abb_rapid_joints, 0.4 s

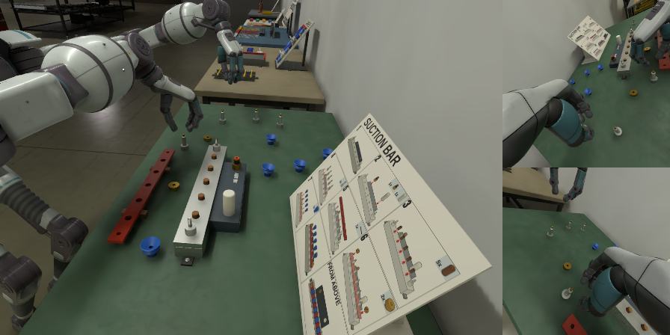R joints 135 9 -86 109 67 -75 65, 603 282 105, 0 0 -100, 78 63 0, 27, tips 21 34 153, 33 81 155, 9 82 154. L joints 148 90 -89 96 106 -78 -22, 636 603 184, 0 1 -100, -87 50 1, 19, tips 22 -38 153, 34 -78 155, 9 -78 155. Torso joints 271. Base. Camera 1069 -444 497, -25 80 -54, 94 33 5
T_ROB_R: MoveAbsJ [135.3,8.5,-85.8,108.6,66.9,-75.4,65.2], vmax, fine, tool0;
T_ROB_R: g_MoveTo 26.6;
T_ROB_R: Set_thumb [20.8,34.5,152.9];
T_ROB_R: Set_index [33.5,81.3,154.6];
T_ROB_R: Set_middle [8.9,81.8,154.4];
T_ROB_L: MoveAbsJ [148.0,89.8,-89.5,96.2,106.1,-77.6,-22.0], vmax, fine, tool0;
T_ROB_L: g_MoveTo 19.1;
T_ROB_L: Set_thumb [21.8,-38.4,153.2];
T_ROB_L: Set_index [34.0,-77.8,154.9];
T_ROB_L: Set_middle [8.9,-78.0,155.0];
Set_torso [270.7];
Set_base [0.0,0.0,0.0];

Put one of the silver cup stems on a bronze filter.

T_ROB_R: MoveAbsJ [134.8,5.5,-86.6,108.3,64.9,-77.4,70.0], vmax, fine, tool0;
T_ROB_R: Set_thumb [20.9,34.3,153.0];
T_ROB_R: Set_middle [8.8,81.9,154.4];
T_ROB_L: MoveAbsJ [148.0,89.9,-89.5,96.3,106.0,-77.6,-22.0], vmax, fine, tool0;
T_ROB_L: g_MoveTo 19.0;
T_ROB_L: Set_thumb [21.9,-37.9,153.2];
T_ROB_L: Set_index [34.0,-78.1,155.0];
T_ROB_L: Set_middle [8.8,-78.9,155.1];
Set_base [-0.1,0.0,0.0];
